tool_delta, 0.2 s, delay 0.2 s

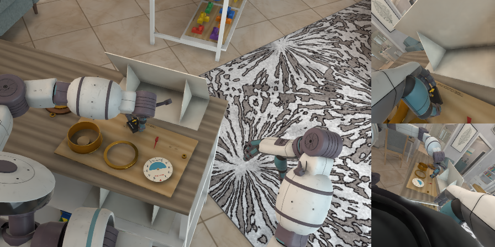R 325 1060 724, -1 100 0, -74 -1 67, 119, tips 21 -14 152, 30 130 154, 6 130 154. L -129 1219 1038, 0 100 0, 54 0 -84, 51, tips 22 -22 153, 33 -94 154, 9 -94 155. Base. Camera 2143, 4 76 65, 100 -6 0

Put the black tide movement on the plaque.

R500500500t500500500i500500500m500500500 L478465484500500529485t501487498i499507499m500507499 B500500500
